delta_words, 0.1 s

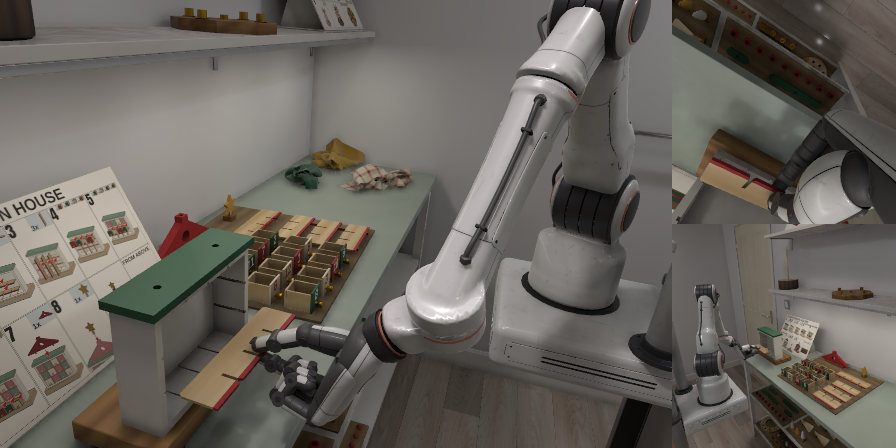R -72 461 612, -92 10 38, 6 99 -10, 0, tips 21 53 176, 24 72 178, 9 64 89, -15 61 79, -31 60 72. Base. Camera 1427, 3 38 92, 100 -7 0

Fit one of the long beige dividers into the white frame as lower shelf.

R left 7 down 4 away 2 ccw 1t502516495i502484494m500499500r500500500l501499500
